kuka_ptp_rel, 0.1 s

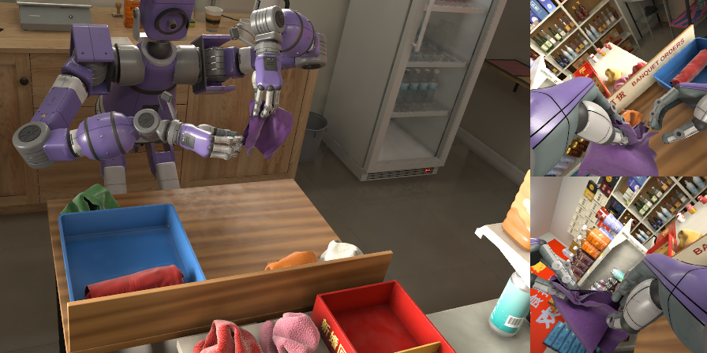R joints 93 36 -63 122 23 -31 133, 507 104 278, -2 100 -6, 100 2 5, 19, tips 15 30 125, 21 64 125, 4 64 125, -13 65 122. L joints 154 49 -83 105 91 -89 47, 512 154 353, 0 0 -100, -98 18 0, 0, tips 14 -37 126, 22 -51 126, 3 -52 127, -13 -48 122. Torso joints 339. Base. Camera 1634 -404 927, -75 41 -52, 39 91 16

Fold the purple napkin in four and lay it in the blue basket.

R: PTP_REL {A1 -0.10, A2 -0.91, A3 -0.01, A4 -0.31, A5 -0.43, A6 -0.50, A7 -0.03}
R: GRIP(19.6)
L: PTP_REL {A1 0.02, A2 -0.01, A3 0.01, A4 -0.06, A5 0.01, A6 -0.01, A7 -0.04}
